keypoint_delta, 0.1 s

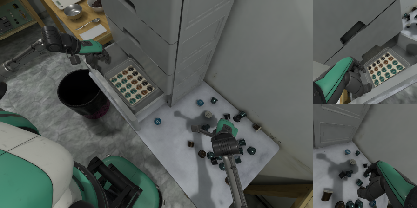R 234 720 204, 0 100 0, 51 0 86, 29, tips 15 16 124, 15 77 126, 6 43 74, -10 40 66, -21 39 59. L -259 598 486, 0 100 0, -78 0 -63, 22, tips 15 -21 124, 15 -72 125, 6 -43 73, -10 -40 65, -21 -39 59. Base. Camera 850, -2 90 43, 100 3 0

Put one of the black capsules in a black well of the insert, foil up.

R500500500502500504497500496t500500500i500500500m500500501r500501500l501500500 L511499500497501497505501502t500503500i500496500m500500502r500501501l500501501 B500500500
